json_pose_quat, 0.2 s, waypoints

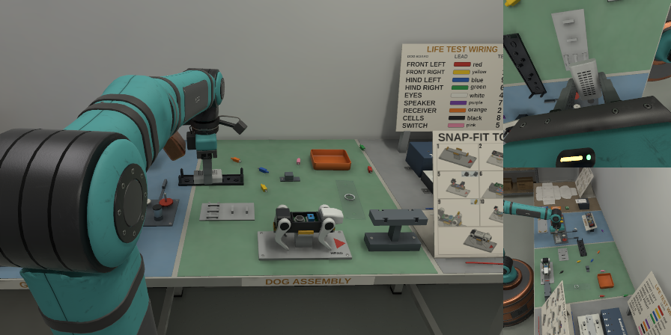R 548 90 144, 0 1 -100, -92 -40 0, 42. Camera -208 -238 616, 84 24 -48, 27 -96 0
{"arm": {"position": [0.548, 0.090, 0.144], "rotation": [0.004, -0.837, 0.547, 0.002], "gripper": 0.042}}

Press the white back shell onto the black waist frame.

{"arm": {"position": [0.538, 0.013, 0.144], "rotation": [0.002, -0.825, 0.565, -0.002], "gripper": 0.039}}
